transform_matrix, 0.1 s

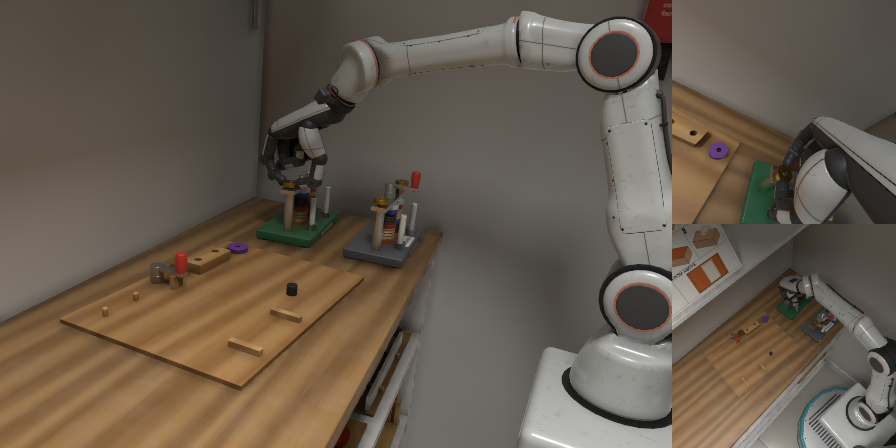R 716 -57 974, 0 0 -100, 99 -12 0, 11, tips 23 43 154, 25 88 156, 9 64 90, -15 60 80, -31 59 73. Base. Camera 168 930 1276, 39 -87 -31, -90 -43 9
matrix: 0.124 0.992 -0.002 0.716 0.992 -0.124 0.000 -0.057 -0.001 -0.002 -1.000 0.974; gripper: 0.011; thumb: 0.023 0.043 0.154; index: 0.025 0.088 0.156; middle: 0.009 0.064 0.090; ring: -0.015 0.060 0.080; little: -0.031 0.059 0.073
base: 0.000 0.000 0.000

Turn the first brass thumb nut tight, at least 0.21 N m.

matrix: 0.344 0.939 0.001 0.715 0.939 -0.344 -0.011 -0.057 -0.010 0.005 -1.000 0.974; gripper: 0.000; thumb: 0.026 0.052 0.152; index: 0.027 0.080 0.153; ring: -0.015 0.061 0.080; little: -0.030 0.059 0.072
